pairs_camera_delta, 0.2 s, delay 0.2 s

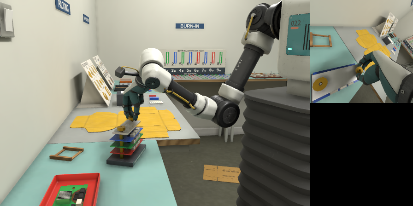R -80 46 956, 0 97 22, -54 -19 82, 18, tips 13 30 124, 24 64 125, 5 62 125, -10 43 56, -22 42 51. Base. Camera 1190, 0 -97 -22

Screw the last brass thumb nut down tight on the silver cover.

position x=-1 y=+1 z=+0 rotation rx=+0.1 ry=-2.8 rz=-0.6 grip=-14 thumb thumb_x=+2 thumb_y=+4 thumb_z=-1 index index_x=+0 index_y=-2 index_z=-1 middle middle_x=+0 middle_y=-1 middle_z=-1 ring ring_x=+0 ring_y=+0 ring_z=+0 little little_x=+1 little_y=-1 little_z=+1 | base forward=+0 left=+0 turn_left=+0.0
